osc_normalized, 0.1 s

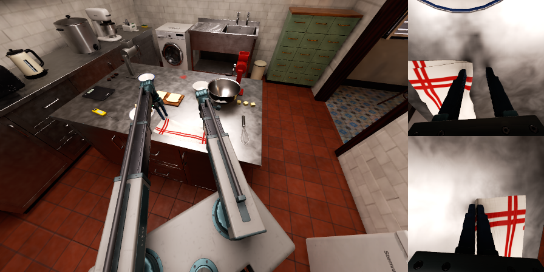R 538 -374 23, -28 -9 -95, -70 70 14, 3. L 804 -151 21, -21 -16 -96, 71 -71 -4, 36. Camera 28 -39 707, 54 -31 -78, -49 -87 0

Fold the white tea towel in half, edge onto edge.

[0.000, 0.000, 0.000, 0.000, 0.000, 0.000, 1.00, 0.009, -0.016, -0.001, -0.012, -0.026, -0.002, 0.11]
